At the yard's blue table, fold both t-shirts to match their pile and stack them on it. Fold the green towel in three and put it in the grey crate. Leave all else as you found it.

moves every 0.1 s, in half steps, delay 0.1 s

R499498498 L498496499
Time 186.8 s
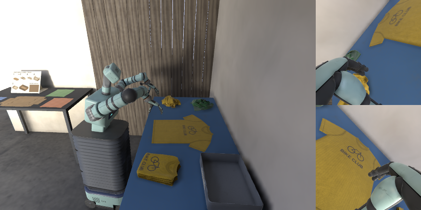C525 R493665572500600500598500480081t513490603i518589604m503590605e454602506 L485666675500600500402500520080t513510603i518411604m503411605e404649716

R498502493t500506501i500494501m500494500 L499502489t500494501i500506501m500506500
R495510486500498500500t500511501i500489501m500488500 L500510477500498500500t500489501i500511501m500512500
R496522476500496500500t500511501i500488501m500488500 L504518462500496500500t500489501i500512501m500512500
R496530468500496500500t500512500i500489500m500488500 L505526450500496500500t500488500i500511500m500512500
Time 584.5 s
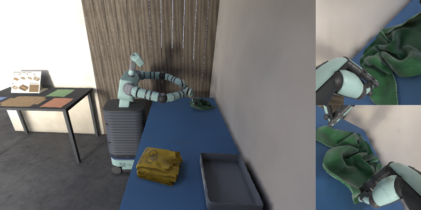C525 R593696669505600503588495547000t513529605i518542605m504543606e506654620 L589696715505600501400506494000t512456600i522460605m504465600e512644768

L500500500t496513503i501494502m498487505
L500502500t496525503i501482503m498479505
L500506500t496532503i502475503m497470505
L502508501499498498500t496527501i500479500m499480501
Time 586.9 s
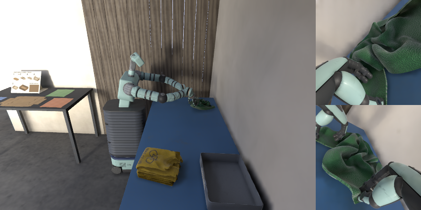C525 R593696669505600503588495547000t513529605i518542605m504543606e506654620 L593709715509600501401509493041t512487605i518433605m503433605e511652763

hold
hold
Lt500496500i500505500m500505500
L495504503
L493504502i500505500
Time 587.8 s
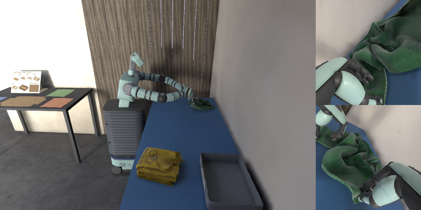C525 R593696669505600503588495547000t513529605i518542605m504543606e506654620 L592709715508600501401509493030t512483605i518441605m503439605e511652763

L493504502t501495500i500506500
Lt500495500i500506500m500505500
L496506501t500495500i500506500m500505500
L494506500t500495500i500506500m500505500
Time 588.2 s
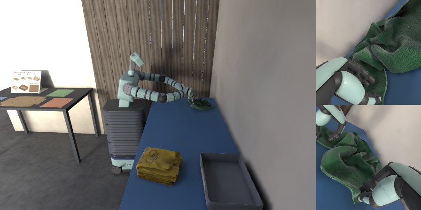C525 R593696669505600503588495547000t513529605i518542605m504543606e506654620 L591709715509600501401509493021t512479605i518447606m503443605e511652764

Lt501495500i500507500m500505500
L495506503t501494500i500507499m500505500
L495506503t501494500i500508499m500505500
L493506502t501494500i500507499m500505500
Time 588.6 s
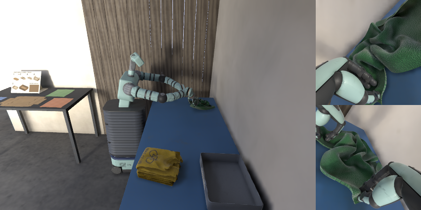C525 R593696669505600503588495547000t513529605i518542605m504543606e507654620 L591709715509600501401509493011t512474605i518454606m503448605e511652764

Lt501494500i500506499m500505500
Lt501494499i500506498m500505500
Lt500498499m500505500
Lm500505500
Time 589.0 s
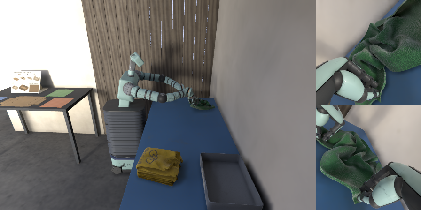C525 R593696669505600503588495547000t513529605i518542605m504543606e507654620 L590709715508600501401508493003t512471605i519458605m503453605e511652765

Li499500500m500506500
Lm500506499
Lm500506499
Lt502485495i498509496m501505497
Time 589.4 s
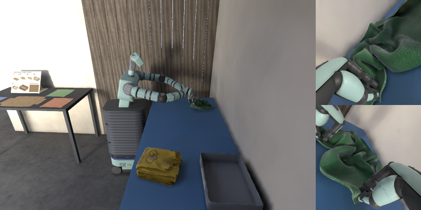C525 R593696669505600503588495547000t513529605i518542605m504543606e507654620 L590709714508600501401509493001t512472605i518458605m503458606e511652765

L497504503t504472488i498518491m501509494
L495494503t506462479i497524485m501513491
L493484502i498524486m501513492
L491470502e502480507
L489458503
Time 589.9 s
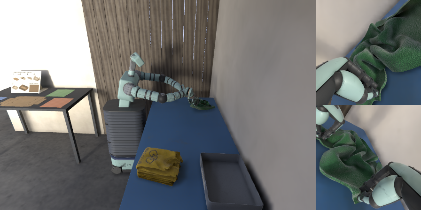C525 R593696669505600503588495547000t513529605i518542605m504543606e507654620 L590708715508600501401508493000t512470604i517460605m503457606e511652766

L489452503m501514492
L489454501t506463479
L491466502m501515492
L493476502
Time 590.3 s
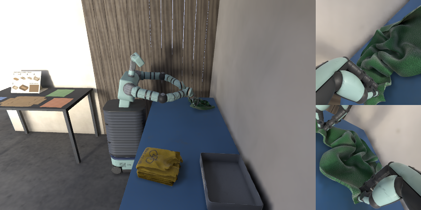C525 R593696669505600503588495547000t513529605i518542605m504543606e507654620 L588699715509600501401509493000t512470604i518460605m503458606e512646769

hold
L498494501i497524485
hold
hold
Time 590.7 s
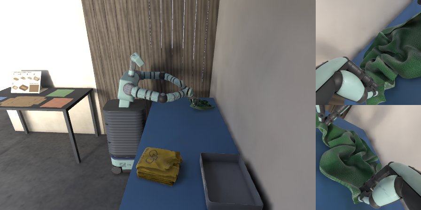C525 R593696669505600503588495547000t513529605i518542605m504543606e507654620 L588696715508600501401509493000t512469604i518460605m503458606e512644770

R493480496499500498500 L493480502501504498500
R489462489499500496500 L490462506501508496500i497521487
R486444484500498492500 L488444507502510494500
R482434481499498489500 L485432508502514492500m501515491
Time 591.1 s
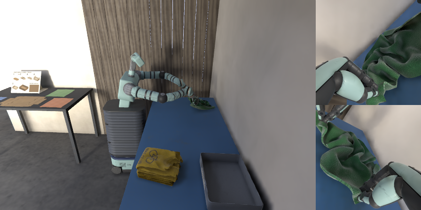C525 R592692668506600502588493547000t513530605i518542605m504544606e506653617 L587693716510599501401510496000t512469604i517463604m503458606e511643772

R479430480498498491500 L485430508502516492500t506462478i496521486
R479430478500498492500 L487430509502514494500t506464479i497517488e492466523
R479430478501498490500 L486430506502514494500
R478430475499498489500 L484432504502516492500
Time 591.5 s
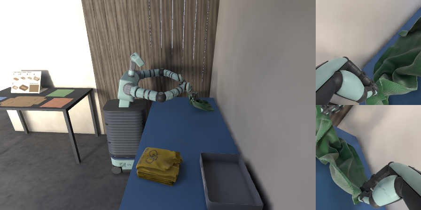C525 R589678663514599502586487549000t513530605i519542605m504544606e503647609 L585678717516599501401516507000t512467604i517467602m503458606e510635779

R478432475498498491500 L484434504504516493500
R478434475498498491500 L486434505504516493500
R476436475498498493500 L484434504504520493500
R474436472498498493500 L482436504504522493500
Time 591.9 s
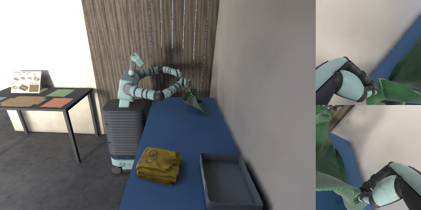C525 R585663658522598501584481550000t513530605i519542605m504544606e499642601 L582663718522598501404521519000t512467604i517466602m503457606e507629784

R471436469498498493500 L482436504504524493500
R469438469498500493500 L483438502504524493500
R469438469500500494500 L483440502506524493500
R469438469500500494500 L483438502506524493500
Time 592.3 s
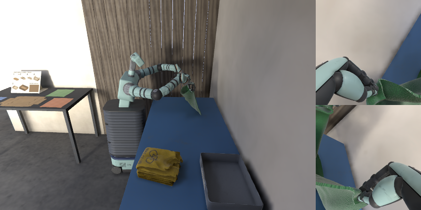C525 R579650651527596499583477551000t513530605i519542605m504544606e494636595 L579650719527596500410525536000t512467604i517466602m503457606e505624789

R469438469498498493500 L485438502504524493500
R469438471498498493500 L485438502504522493500
R471438471498500493500 L485438502504522493500
R470438473498500493500 L486438505504520493500e493482502
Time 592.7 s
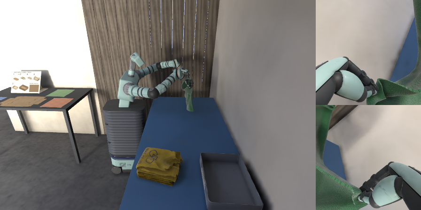C525 R573638645532595498581474552000t513530605i519542605m504544606e488630589 L577638719532595499419528551000t512467604i517466602m503457606e503620791

R468436473498502493500 L488438505504518493500e494478498
R468436473498502491500e478470488 L489436503504518493500
R469436475498502491500 L489436503505518491500
R469438477498502493500 L489438503505518491500
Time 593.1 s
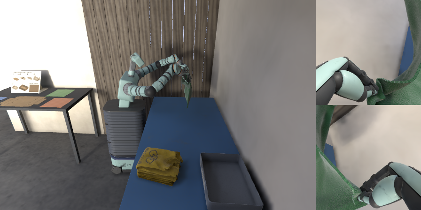C525 R566623638538593496580469552000t513530605i519542605m504544606e482624585 L574623719537593496431531565000t512466604i517466602m503457606e501615792

R474452482497500495500 L491452504504514495500
R482464489497500497500 L493466504501508496500
R491480495 L497482503
L499492502501502498500
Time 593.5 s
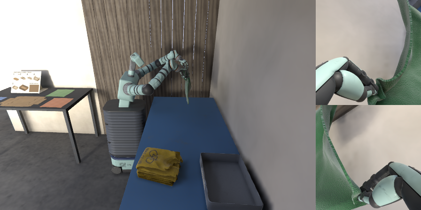C525 R562614634541591495579467552000t513530605i519542605m504544606e478620583 L573613720541591495439532572000t511466604i517466602m503457606e500613791

L498498501
R498496501501500498500 L496498501
R498496501
hold
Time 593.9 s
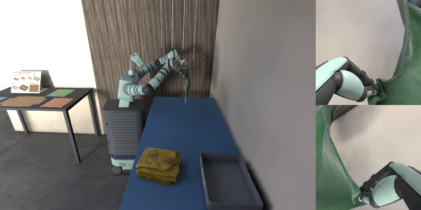C525 R561612633542591494579467552000t513530605i519542605m504544606e478620583 L573612720542591494440532573000t511466604i517466602m503457606e500612791

hold
hold
hold
hold
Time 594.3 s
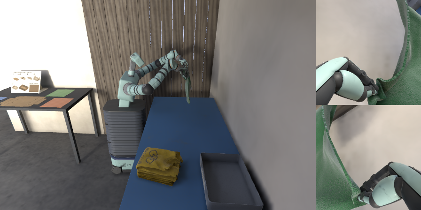C525 R561612633542591494579467552000t513530605i519542605m504544606e478620583 L573612720542591494440532573000t511466604i517466602m503457606e500612791

hold
hold
hold
hold
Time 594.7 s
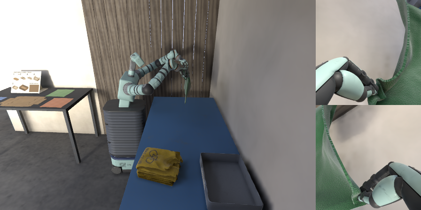C525 R561612633542591494579467552000t513530605i519542605m504544606e478620583 L573612720542591494440532573000t511466604i517466602m503457606e500612791

hold
hold
hold
hold
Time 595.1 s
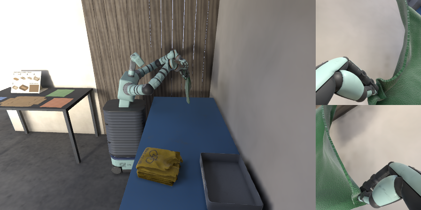C525 R561612633542591494579467552000t513530605i519542605m504544606e478620583 L573612720542591494440532573000t511466604i517466602m503457606e500612791

hold
hold
hold
hold
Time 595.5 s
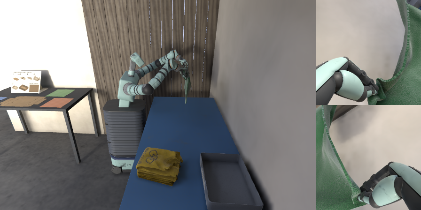C525 R561612633542591494579467552000t513530605i519542605m504544606e478620583 L573612720542591494440532573000t511466604i517466602m503457606e500612791

hold
hold
hold
hold
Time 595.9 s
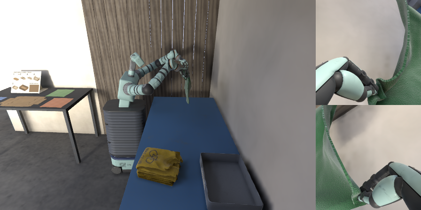C525 R561612633542591494579467552000t513530605i519542605m504544606e478620583 L573612720542591494440532573000t511466604i517466602m503457606e500612791

hold
hold
hold
hold
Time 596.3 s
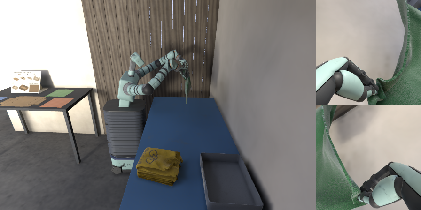C525 R561612633542591494579467552000t513530605i519542605m504544606e478620583 L573612720542591494440532573000t511466604i517466602m503457606e500612791

hold
hold
hold
hold
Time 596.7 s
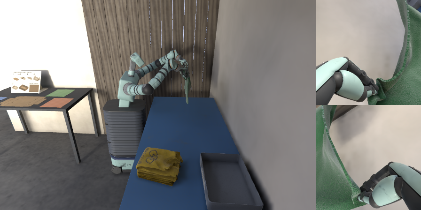C525 R561612633542591494579467552000t513530605i519542605m504544606e478620583 L573612720542591494440532573000t511466604i517466602m503457606e500612791

hold
hold
hold
hold
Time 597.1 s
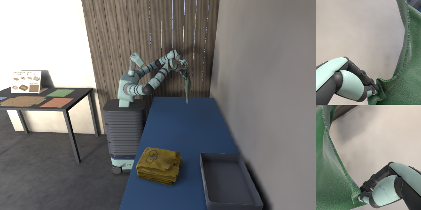C525 R561612633542591494579467552000t513530605i519542605m504544606e478620583 L573612720542591494440532573000t511466604i517466602m503457606e500612791

hold
hold
hold
hold
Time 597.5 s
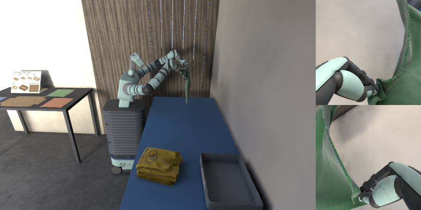C525 R561612633542591494579467552000t513530605i519542605m504544606e478620583 L573612720542591494440532573000t511466604i517466602m503457606e500612791

hold
hold
hold
B500500495
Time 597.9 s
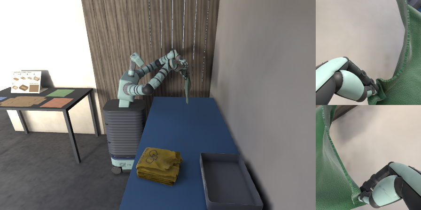C525 R561612633542591494579467552000t513530605i519542605m504544606e478620583 L573612720542591494440532573000t511466604i517466602m503457606e500612791

B500499485
B501497473
B501496462
B501496453
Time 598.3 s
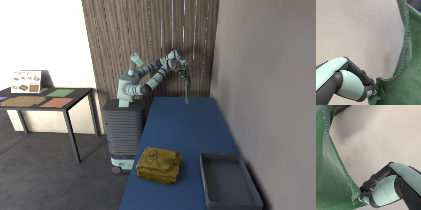C525 R558612627542591492581467548000t513530605i519542605m504544606e473620580 L574612713542591492444533576000t511466604i517466602m503457606e504612786

B501495444
Ri495474484 B501495436
B501494430
B501494427
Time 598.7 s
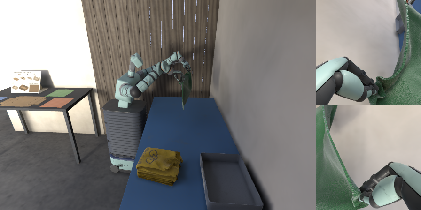C525 R544612600540591486588467534000t513530605i519542605m504544606e452620569 L574612682540591486457532584000t511466604i517466602m503457606e517612767

B501493424
B501493424
B501493425
B501494428
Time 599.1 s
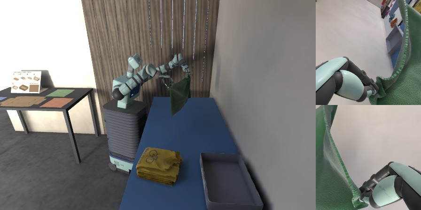C525 R521612573536591478593467515000t512530605i519541605m504544606e421620560 L567612647536591478475532591000t511466604i517466602m503457606e530612738

B501494433
B501495439
B501496447
B501496457
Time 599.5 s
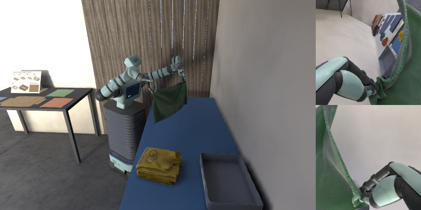C525 R488612547530591470594466493000t511530605i518541605m504544606e391620559 L550612609530591470497532595000t511466604i517466602m503457606e535612710

B500497467
B500498478
B500499489
hold
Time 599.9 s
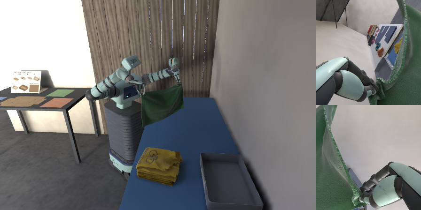C525 R471612539527591467593466483000t511530605i518541605m504544606e377620560 L539612593527591467507532594000t511466604i517466602m503457606e536612695

hold
hold
hold
hold
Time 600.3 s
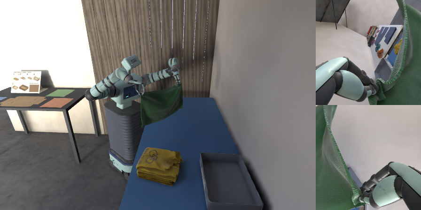C525 R471612539526591467593467482000t511530605i518541605m504544606e376620561 L539612593526591467508532594000t511466604i517466602m503457606e536612695

hold
hold
hold
hold
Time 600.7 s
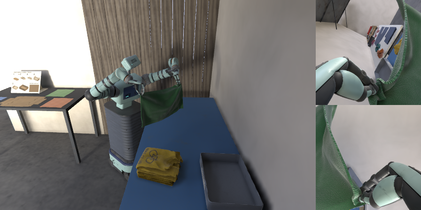C525 R470612539526591467593467482000t511530605i518541605m504544606e376620561 L539612593526591467508532594000t511466604i517466602m503457606e536612695

hold
hold
hold
hold
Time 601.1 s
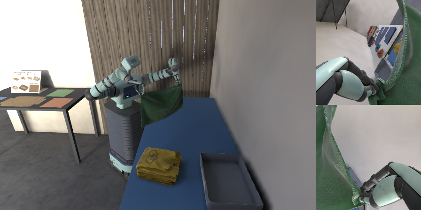C525 R471612539526591467593467482000t511530605i518541605m504544606e376620561 L539612593526591467508532594000t511466604i517466602m503457606e536612695

hold
hold
hold
hold
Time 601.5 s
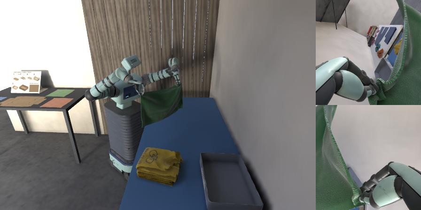C525 R471612539526591467593467482000t511530605i518541605m504544606e376620561 L539612593526591467508532594000t511466604i517466602m503457606e536612695

hold
hold
Li497518488
hold
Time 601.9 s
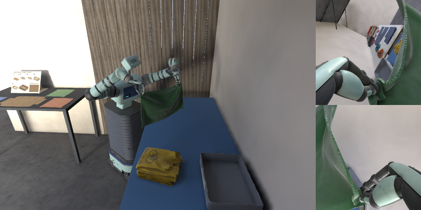C525 R471612539526591467593467482000t511530605i518541605m504544606e376620561 L539612593526591467508532594000t511466604i517466602m503457606e536612695

hold
hold
hold
hold
